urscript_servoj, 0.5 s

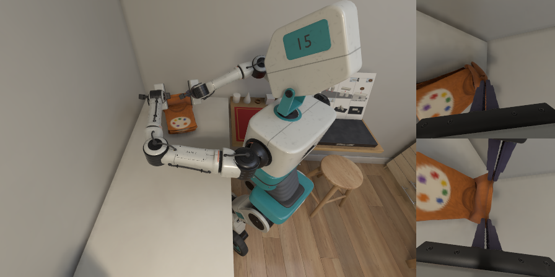R joints 109 -11 -113 68 -116 79 18, 644 47 975, 76 -23 -61, 55 -28 79, 5. L joints 92 45 -90 80 93 -39 -87, 705 167 976, 64 -48 -60, 54 -27 79, 4. Torso joints 288. Base. Camera -134 578 1675, 48 -43 -77, -65 -76 1
servoj([1.9070, -0.1906, -1.9680, 1.1878, -2.0172, 1.3759, 0.3071]) # right
rq_move(244) # right
servoj([1.6127, 0.7840, -1.5719, 1.3950, 1.6303, -0.6826, -1.5105]) # left
rq_move(247) # left
set_torso([0.288])
set_base([0.000, 0.000, 0.0000])

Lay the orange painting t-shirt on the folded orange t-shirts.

servoj([1.8787, -0.2024, -1.9394, 1.2458, -1.9770, 1.4033, 0.3673]) # right
rq_move(247) # right
servoj([1.6188, 0.8693, -1.6211, 1.5054, 1.6268, -0.7202, -1.4800]) # left
rq_move(252) # left
set_torso([0.290])
set_base([0.000, 0.000, -0.0003])
